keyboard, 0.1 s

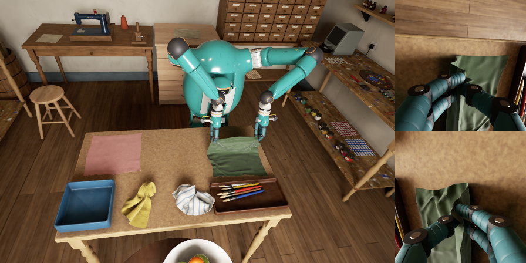R 154 885 872, 3 97 -25, -11 25 96, 0, tips 0 -6 146, 12 2 147, -12 3 147. L 402 884 900, 2 97 -26, 14 -26 -96, 0, tips 0 4 145, 12 -2 146, -12 -3 148. Base. Camera 1000, 5 69 72, 100 -7 0

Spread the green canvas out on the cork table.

R> a1 f6 w7 i1 L> a1 f6 w8 i1
